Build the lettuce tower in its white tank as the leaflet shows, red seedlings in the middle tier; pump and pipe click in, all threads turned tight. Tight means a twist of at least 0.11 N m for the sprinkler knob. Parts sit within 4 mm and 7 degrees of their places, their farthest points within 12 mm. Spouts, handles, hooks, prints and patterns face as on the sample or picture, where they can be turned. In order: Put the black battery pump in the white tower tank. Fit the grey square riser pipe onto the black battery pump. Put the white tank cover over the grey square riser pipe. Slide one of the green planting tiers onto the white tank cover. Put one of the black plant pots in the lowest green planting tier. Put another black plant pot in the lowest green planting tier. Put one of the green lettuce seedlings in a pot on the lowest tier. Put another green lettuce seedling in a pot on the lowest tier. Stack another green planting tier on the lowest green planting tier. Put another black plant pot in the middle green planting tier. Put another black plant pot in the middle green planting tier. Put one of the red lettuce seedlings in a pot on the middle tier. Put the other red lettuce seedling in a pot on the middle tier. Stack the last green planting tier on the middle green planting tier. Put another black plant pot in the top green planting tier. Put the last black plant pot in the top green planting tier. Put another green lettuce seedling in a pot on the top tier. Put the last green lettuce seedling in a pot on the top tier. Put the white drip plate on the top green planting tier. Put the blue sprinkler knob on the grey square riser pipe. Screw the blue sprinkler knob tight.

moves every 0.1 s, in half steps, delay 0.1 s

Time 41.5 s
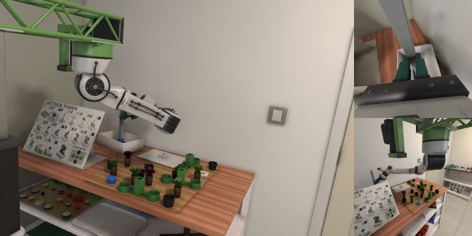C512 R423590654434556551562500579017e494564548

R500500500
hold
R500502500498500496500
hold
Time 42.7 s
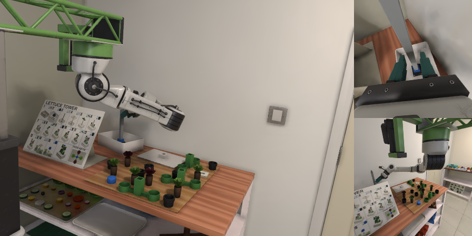C512 R429585651444557560573500568044e502555542

R539478483498540499500e530452472
R540484482497540500500e523464475
R542488483499540502500e516484474
R543492481498540499500
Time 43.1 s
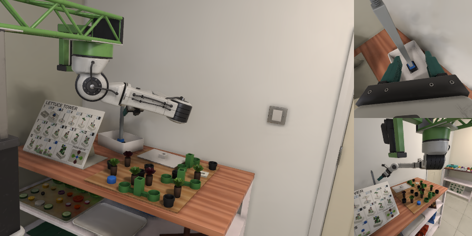C512 R437581647464558573590500544058e507547536

R542496483498540499500
R542500483500540500500
R543502484500542500500
R542502483498542499500
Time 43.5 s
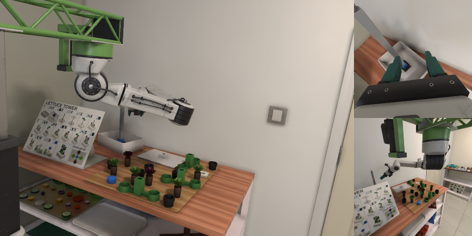C512 R446580643487558581599500516058e507552532

R540504482497540500500
R540508482499540502500
R540508482500540500500
R538510480498540499500e489514512
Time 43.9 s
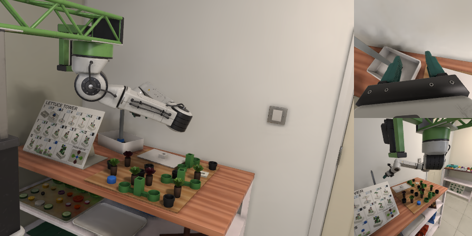C512 R455581640511558580599501486058e505558532

R535512481498540499500
R535512481498540499500
R537514479498540499500
R535514478497540500500e493496524
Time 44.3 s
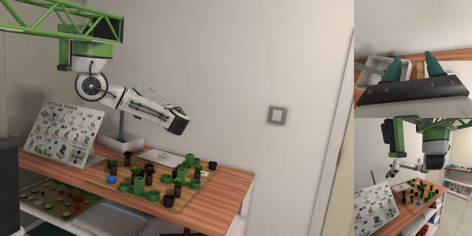C512 R463584636534559573591500458058e502561535

R534514480499540502500e499468533
R535514481500540500500e501454537
R534516480498540499500e500450539
R532518479497540500500e496452541
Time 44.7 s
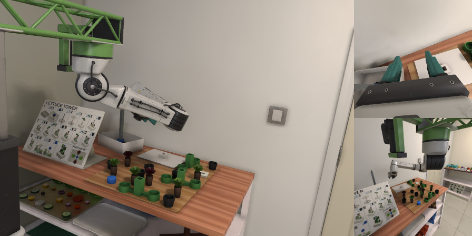C512 R470586632551559562577501436058e502556540

R532518479499542502500e494456540
R531520477500540500500e490460539
R529520479500540500500e488462538
R529520479499540502500e485468536
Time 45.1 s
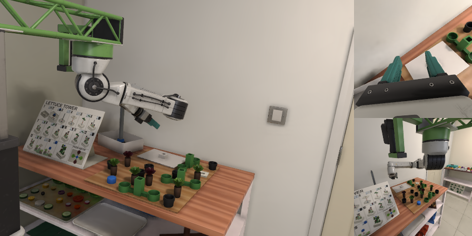C512 R477591627567560544555500416058e501546548

R529522479499540502500e483470535
R528524478499540502500e485470531
R528524478499540502500e484476530
R525526478499540502500e481480531
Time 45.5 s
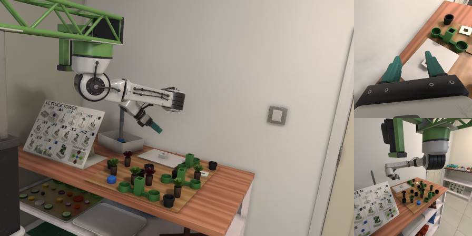C512 R484596622577561519524500403058e497539557

R525528478500540500500e478482531
R522530479500540500500e480484528
R522530479499540502500e479490527
R519534479499540502500e476498527
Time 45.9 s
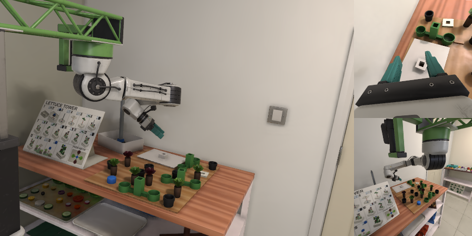C512 R489602618579561496495500400058e493535563

R518536481499540502500e478496524
R514540483499538502500e473504528
R512540486502538501500e473512525
R509540487502536501500e475516522
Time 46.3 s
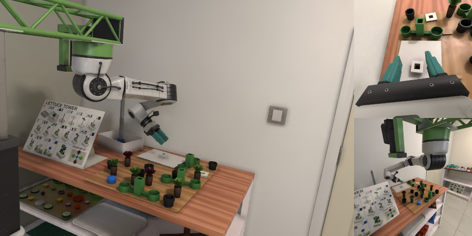C512 R492609614575561475469499405058e489535567

R506538492500524500500e477512518
R502532494500512500500e481506516
R500516497500506500500e490500508
Re496500502
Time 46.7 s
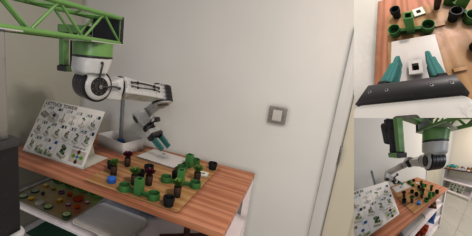C512 R494618612569561462451500413058e483538572

R500500500
hold
R500500500
R500508500
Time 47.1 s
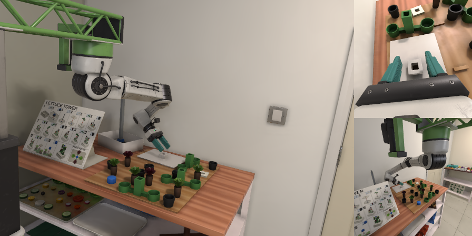C512 R494618612569561461451500413058e483538572

R500520500
R500532500
R500536500502498501500
R498532499
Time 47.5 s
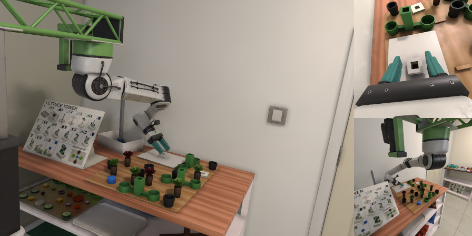C512 R494623613569562461451500413058e482542572

R500520500500500500500
R500510500
hold
hold
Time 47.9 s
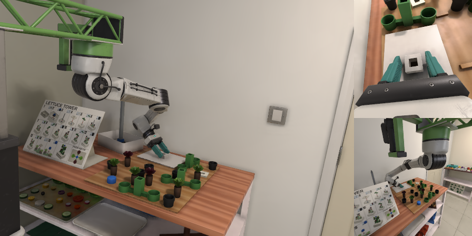C512 R494627613569562461451500413058e481544573

R500500500500500500477
hold
hold
hold
hold
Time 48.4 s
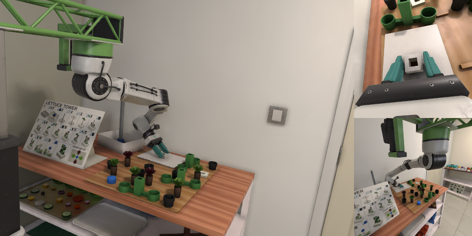C512 R494627613569562461451500413041e480544573

hold
hold
hold
R501500498500500500494
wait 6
R500486500
R500468500500498500500
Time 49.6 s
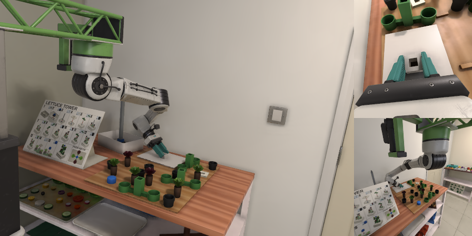C512 R494627612569562462451500413040e481544573

R502448501500490500500
R500436503500480500500
R499428504500472500500
R498426506500466500500
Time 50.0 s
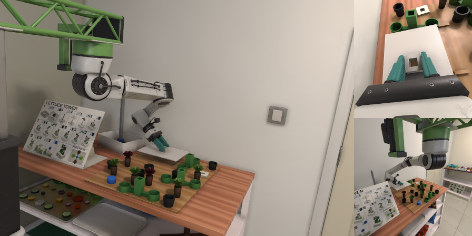C512 R494614613573562471464500407040e486532570

R495428507500462500500
R493432507500462500500
R489434505498462499500
R485436504500462500500
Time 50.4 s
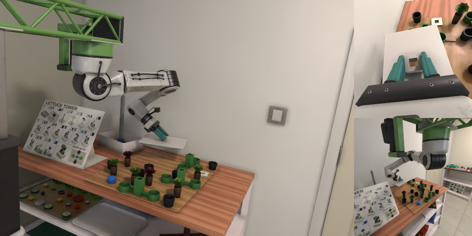C512 R493601614578562490488500401040e490521567

R480438503500462500500
R478442504500462500500
R478444504500462500500
R476444503500462500500
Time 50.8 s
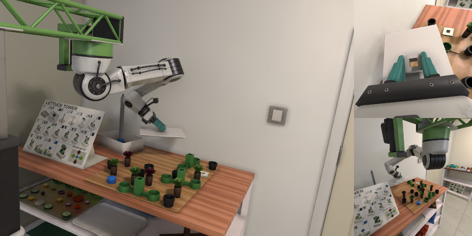C512 R488587615577562516520500402040e494504560

R472446502500462500500
R468448504500462500500
R468450504500462500500e516470460
R466452503500462500500e532498451
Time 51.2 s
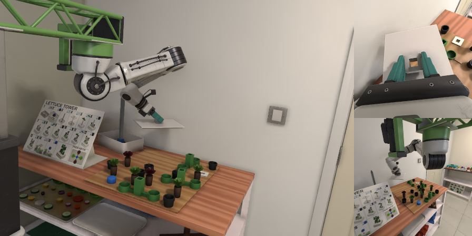C512 R482576616569562537547500412040e496494552

R466454503501462498500e536510449
R464454506501462498500e535514451
R461454507500462500500e526496452
R461456507500462500500e522494455
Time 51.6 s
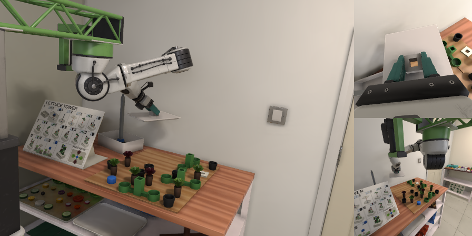C512 R474566617556562555570500429040e502495542

R459456506500462500500e522502455
R458458507500462500500e514492459
R457458509502460501500e512494459
R453460511502460501500e518510461
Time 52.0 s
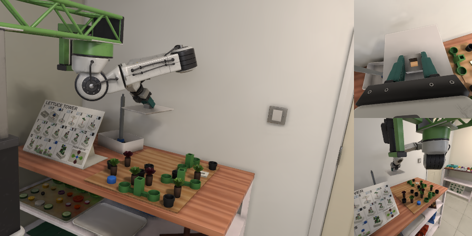C512 R465557619538562569587500452040e506494533

R455462512500462500500e517516468
R454462514500462500500e508500474
R454462517502462501500e502488477
R455462519502462501500
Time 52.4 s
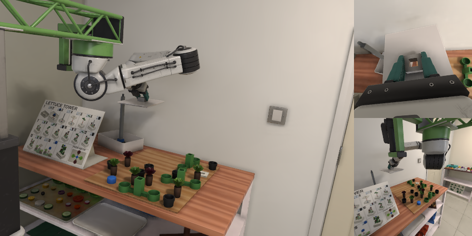C512 R456550621520562576597500475040e508495528

R452466523500462500500
R453466525500460500500
R453468528502460501500
R455470529502462501500
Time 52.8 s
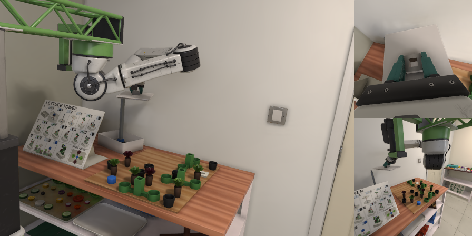C512 R445542627494562578600500507040e508494526

R454474534500462500500
R455476539500462500500
R457478543502460501500
R459482544503460500500
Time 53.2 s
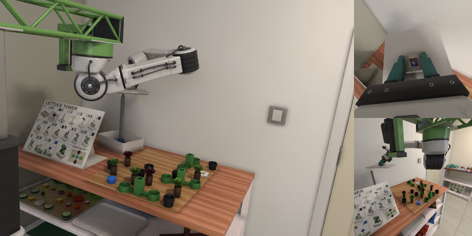C512 R435537635472562573594501535040e508498532

R459486547501462498500
R460490550500462500500
R462496554500462500500
R465506556503462500500
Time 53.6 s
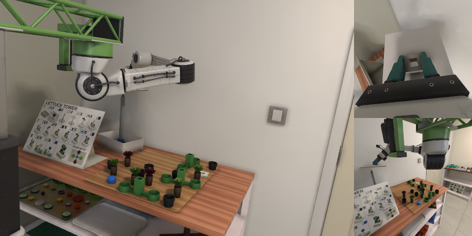C512 R428536645455562564582501557040e506507541

R468518553503462500500
R473530545500466500500
R482534529500476500500
R491532513503488500500
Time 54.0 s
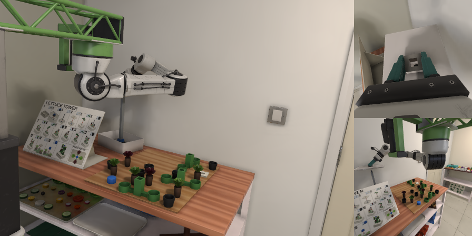C512 R421540655440562550565501576040e499522556

R496518502503496500500
hold
R501498498
hold
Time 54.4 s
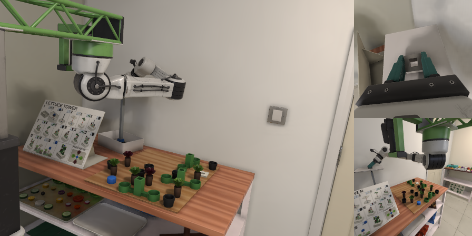C512 R421544656438562549562500579040e498527558

hold
hold
hold
R500496500
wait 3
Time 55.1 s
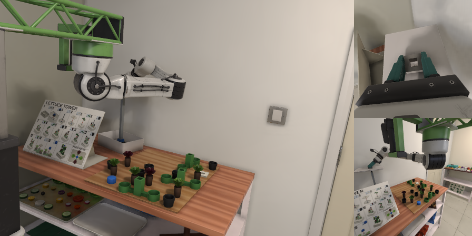C512 R421544656438562549562500578040e498527558

R501508498
R501516498499498502500
R501524498
R500526500
R500524500
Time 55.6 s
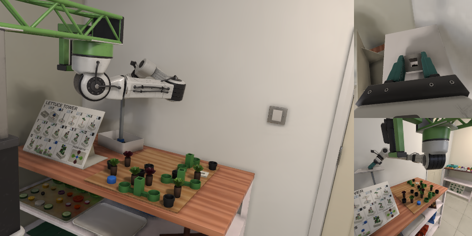C512 R421547656437561548561501579040e498529558

R501520498
hold
R500502500
hold
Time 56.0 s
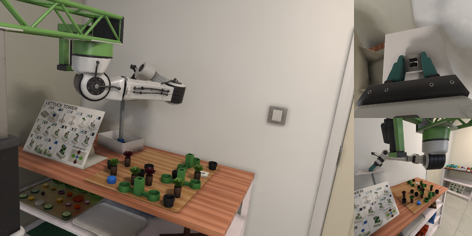C512 R421551656437561548561501579040e498532557

hold
R500514497
R500532497
R500554500
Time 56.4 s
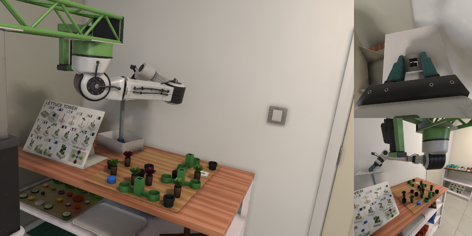C512 R421554656437562548561501579040e498534557

R500568500
R500576500
R500576500
R502576501
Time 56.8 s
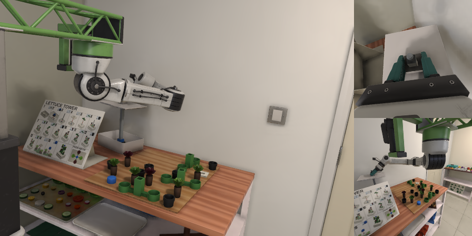C512 R421568656437561548561501579040e497543556

R502576501
R500576500
R502578501
R502578501
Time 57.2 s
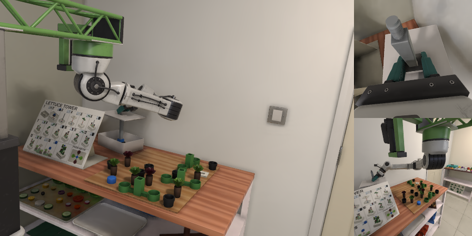C512 R421585656437561548561501579040e495554554

R502576501
R502576501
R502574501
R502564501
